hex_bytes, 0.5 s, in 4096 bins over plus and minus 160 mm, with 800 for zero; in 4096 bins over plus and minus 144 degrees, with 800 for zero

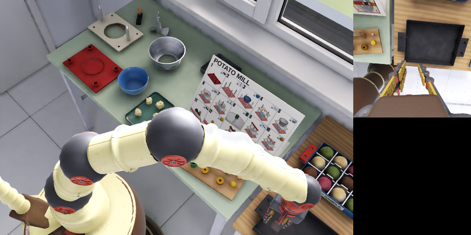R 321 1090 291, -1 100 0, 80 1 -60, 36. Base. Camera 1254, 0 85 53, 100 0 0

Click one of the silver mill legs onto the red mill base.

7F87F87F8800800800BA5985A3F800
